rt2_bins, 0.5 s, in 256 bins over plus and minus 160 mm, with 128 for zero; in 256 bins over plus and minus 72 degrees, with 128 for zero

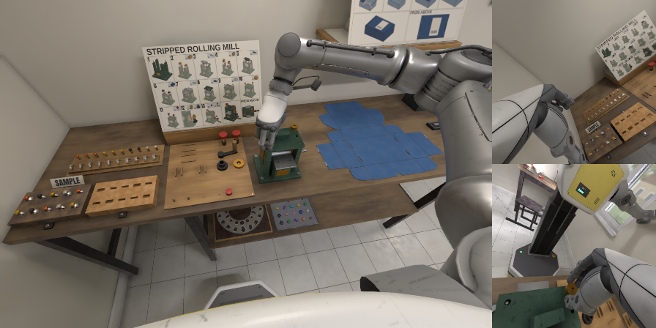R 537 -153 176, 1 2 -100, -79 61 1, 21, tips 15 32 134, 26 69 136, 7 69 135, -11 43 71. L 435 517 445, 0 0 -100, -100 0 0, 104, tips 9 10 133, 25 -112 135, 6 -113 135, -11 -113 131. Base. Head -9 51. Camera 130 -11 602, 61 -10 -78, -16 -99 0

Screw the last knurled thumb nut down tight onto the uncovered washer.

0 128 129 128 128 128 130 250 129 142 123 127 121 125 128 123 125 128 127 126 128 129 128 128 128 128 0 128 128 128 128 128 128 128 128 128 128 128 128 128 128 128 128 128
